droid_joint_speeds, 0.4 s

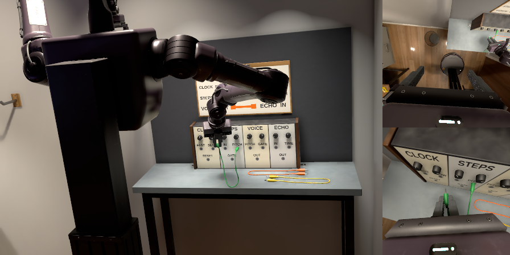R joints 49 52 -70 99 -42 -33 94, 568 -185 141, 52 17 -84, 30 -95 0, 10. L joints 161 16 -140 90 -81 65 137, 464 172 578, 0 0 -100, 0 -100 0, 110. Torso joints 850. Base. Camera -1041 -566 640, 93 28 -24, 26 -96 -10

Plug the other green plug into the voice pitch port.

[-0.17, 0.29, 0.10, -0.12, 0.18, 0.03, 0.19, 1.00, 0.00, 0.00, 0.00, -0.01, 0.00, 0.00, 0.00, 0.00, 0.000, 0.000, 0.000, 0.000]
